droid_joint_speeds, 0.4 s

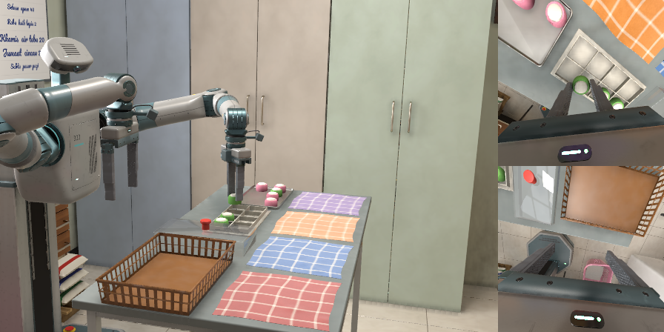R joints 131 66 -103 130 -62 98 -116, 403 -333 201, 0 0 -100, 0 -100 0, 128. L joints 103 33 -99 103 -80 86 -69, 594 140 73, 0 0 -100, 67 -75 0, 44. Torso joints 557. Base. Camera 1005 -1646 569, -20 96 -21, 98 20 2

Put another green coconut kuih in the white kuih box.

[0.00, 0.00, 0.00, 0.00, 0.00, 0.00, 0.00, 0.00, -0.04, -0.05, -0.01, 0.00, -0.04, -0.03, 0.05, 0.67, 0.000, 0.000, 0.000, 0.000]
